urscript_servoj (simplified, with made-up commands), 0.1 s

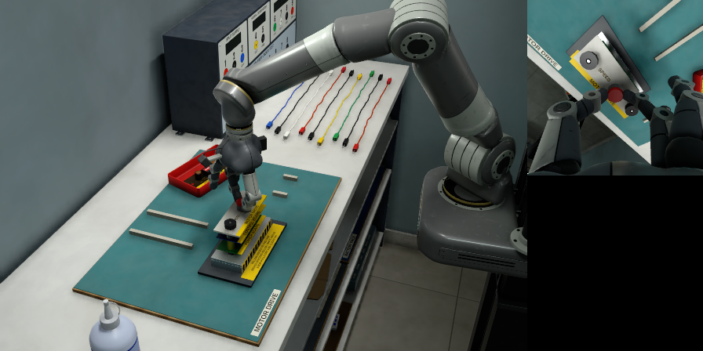R joints -49 30 -46 104 7 67 20, 573 116 161, 0 0 -100, 70 -72 0, 23, tips 0 -24 175, 30 96 175, 0 23 178, -30 97 175. Torso joints 860. Base. Camera 207 1214 992, 23 -80 -55, -96 -27 -1
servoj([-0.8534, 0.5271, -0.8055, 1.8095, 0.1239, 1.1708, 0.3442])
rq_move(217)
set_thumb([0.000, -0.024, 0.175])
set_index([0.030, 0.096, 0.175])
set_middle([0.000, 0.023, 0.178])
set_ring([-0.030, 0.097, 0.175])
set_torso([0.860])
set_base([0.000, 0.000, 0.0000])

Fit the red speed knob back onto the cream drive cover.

servoj([-0.8457, 0.5369, -0.7974, 1.8178, 0.1412, 1.1500, 0.3414])
rq_move(243)
set_thumb([0.000, 0.003, 0.163])
set_index([0.030, 0.097, 0.175])
set_middle([0.000, -0.018, 0.156])
set_ring([-0.030, 0.097, 0.176])
set_base([0.000, 0.000, -0.0003])
